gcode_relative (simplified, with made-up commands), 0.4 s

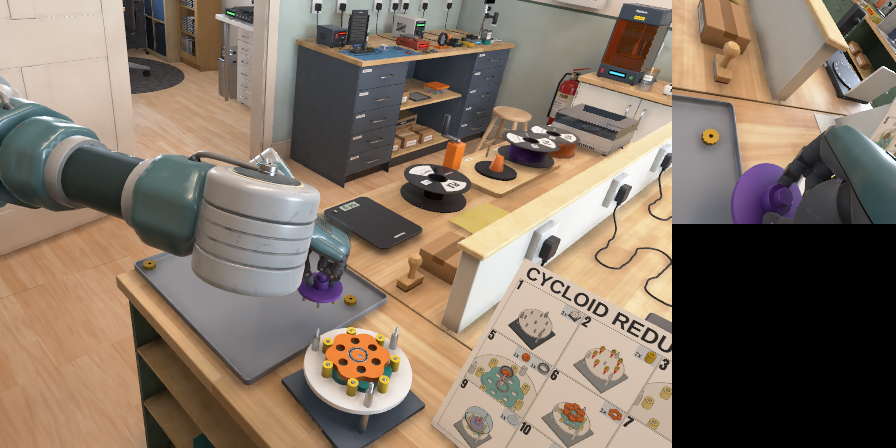R 471 -311 135, 0 0 -100, 79 -62 0, 11, tips 15 28 124, 15 65 125, 7 45 63, -10 43 56, -22 42 51. Base. Camera -46 -775 659, 65 56 -51, 70 -70 12

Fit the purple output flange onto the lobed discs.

G91 G1 X-28.2 Y-88.3 Z15.1 A0.2 B-0.1 C4.2 S0.0
